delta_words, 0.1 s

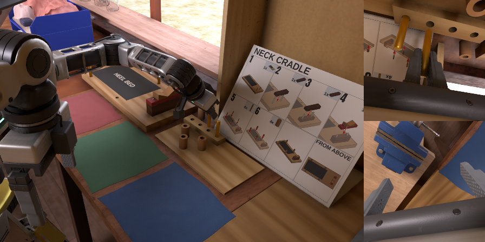R -191 362 358, 0 100 0, 8 0 100, 110. L 97 541 851, 45 82 35, -62 0 79, 11. Base. Camera 1517, 1 56 83, 100 -1 0

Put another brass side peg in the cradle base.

R right 0 L left 1 up 5 close 11 B500500500
